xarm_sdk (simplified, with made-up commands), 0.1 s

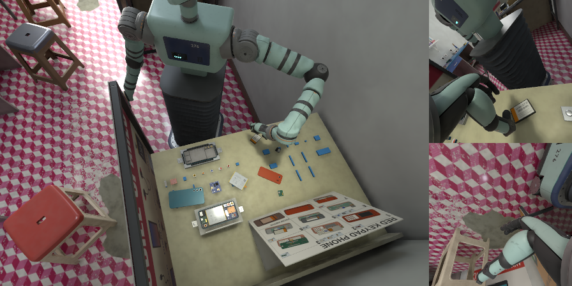R 185 -491 468, 81 -51 -27, 3 50 -87, 81, tips 13 -10 103, 18 89 104, 3 90 105. L 309 368 890, -12 5 -99, 42 91 -1, 23, tips 13 -14 91, 14 -64 91, 5 -36 62. Base. Camera 800 199 1759, -42 -2 -91, -17 98 6
right.set_servo_cartesian([185.3, -491.4, 468.4, -107.2, 24.8, -129.7])
right.set_gripper_position(850)
right.move_thumb(12.6, -10.3, 103.3)
right.move_index(17.8, 89.0, 104.3)
right.move_middle(3.4, 89.6, 105.3)
left.set_servo_cartesian([308.8, 368.1, 890.3, -179.6, -7.4, 155.2])
left.set_gripper_position(246)
left.move_thumb(13.3, -14.2, 90.8)
left.move_index(13.5, -64.0, 91.4)
left.move_middle(5.2, -36.3, 62.4)
base.move(0.0, 0.0, 0.0)

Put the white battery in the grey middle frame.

right.set_servo_cartesian([185.2, -491.4, 468.4, -107.2, 24.9, -129.7])
left.set_servo_cartesian([303.7, 369.8, 870.6, -180.0, -7.3, 148.2])
left.set_gripper_position(250)
left.move_index(13.6, -64.7, 92.1)
left.move_middle(5.2, -36.4, 62.9)
base.move(-0.1, -0.1, 0.0)
